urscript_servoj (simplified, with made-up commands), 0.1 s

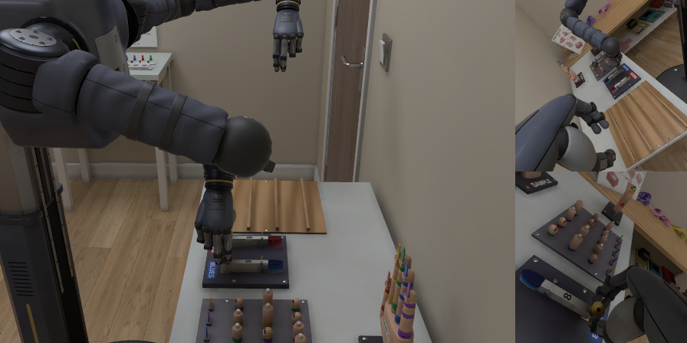R joints 72 3 -118 101 75 -102 -164, 327 -54 49, 0 0 -100, 1 -100 0, 17, tips 15 31 124, 24 63 125, 6 63 125, -10 40 63, -21 39 57. L joints 71 80 -60 93 123 -92 -74, 428 401 334, 0 0 -100, 0 100 0, 30, tips 15 -24 124, 24 -69 125, 7 -69 125, -10 -40 66, -21 -39 60. Torso joints 771. Camera 449 -951 699, -5 89 -45, 100 6 0
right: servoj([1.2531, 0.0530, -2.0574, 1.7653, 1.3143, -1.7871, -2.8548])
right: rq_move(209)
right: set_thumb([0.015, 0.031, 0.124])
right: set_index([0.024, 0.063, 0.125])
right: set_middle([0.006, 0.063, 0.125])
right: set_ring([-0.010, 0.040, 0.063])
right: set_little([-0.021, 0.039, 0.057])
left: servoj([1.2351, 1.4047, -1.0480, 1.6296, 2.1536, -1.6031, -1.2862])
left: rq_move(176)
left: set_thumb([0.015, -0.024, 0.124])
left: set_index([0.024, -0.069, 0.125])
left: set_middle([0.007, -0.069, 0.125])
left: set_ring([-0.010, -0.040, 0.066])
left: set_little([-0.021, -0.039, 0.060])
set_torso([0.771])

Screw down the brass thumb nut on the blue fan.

right: servoj([1.2084, 0.0999, -1.9652, 1.6758, 1.4399, -1.7815, -2.6635])
right: rq_move(248)
right: set_thumb([0.016, 0.043, 0.120])
right: set_index([0.023, 0.056, 0.123])
right: set_middle([0.006, 0.055, 0.123])
right: set_ring([-0.010, 0.040, 0.061])
right: set_little([-0.020, 0.039, 0.055])
left: servoj([1.2359, 1.4033, -1.0478, 1.6294, 2.1529, -1.6035, -1.2846])
left: set_ring([-0.010, -0.041, 0.066])
